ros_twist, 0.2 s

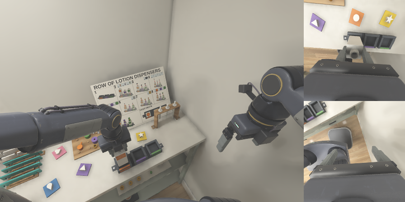R 218 -309 312, 0 0 -100, 0 -100 0, 110. L 354 73 134, 0 0 -100, 29 -96 0, 45. Base. Camera 52 -15 697, 71 -12 -69, -17 -98 0

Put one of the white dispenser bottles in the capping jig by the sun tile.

right_twist: {linear: {x: 0.000, y: 0.000, z: 0.000}, angular: {x: 0.00, y: 0.00, z: 0.00}}
right_gripper: {position: 0.110}
left_twist: {linear: {x: -0.006, y: 0.000, z: -0.043}, angular: {x: 0.00, y: 0.00, z: 0.00}}
left_gripper: {position: 0.042}
cmd_vel: {linear: {x: 0.000, y: 0.000}, angular: {z: 0.00}}
